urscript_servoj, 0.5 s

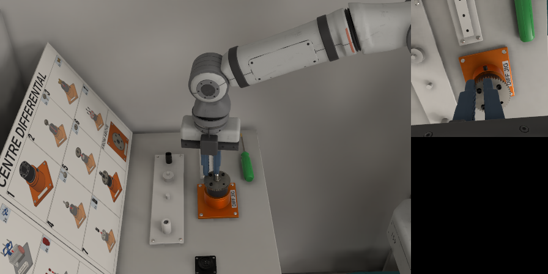R joints 6 22 92 0 66 90, 594 -54 78, 0 1 -100, -99 10 0, 10. Torso joints 249. Base. Camera 595 675 794, 1 -76 -65, -100 0 -2
servoj([0.1037, 0.3773, 1.6129, 0.0063, 1.1499, 1.5679])
rq_move(233)
set_torso([0.249])
set_base([0.000, 0.000, 0.0000])

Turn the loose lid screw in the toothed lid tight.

servoj([0.0997, 0.3848, 1.6031, -0.0020, 1.1537, 1.2152])
rq_move(232)
